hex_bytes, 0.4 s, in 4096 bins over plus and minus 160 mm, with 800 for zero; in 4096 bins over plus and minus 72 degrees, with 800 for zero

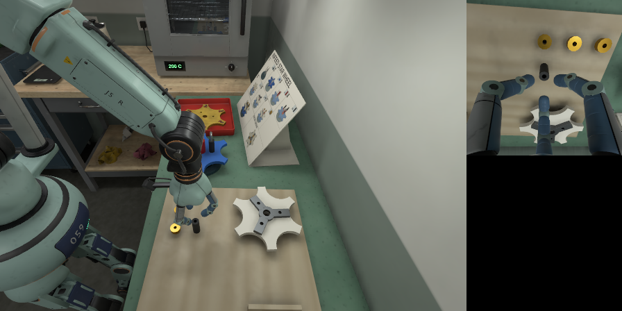R -86 529 332, -1 100 0, 45 0 89, 34, tips 0 -25 146, 22 13 146, -22 12 146. Base. Camera 631, 2 70 72, 100 -3 0

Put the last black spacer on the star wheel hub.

7FB7FA860800800800C1E800800800800800800800800800800800800
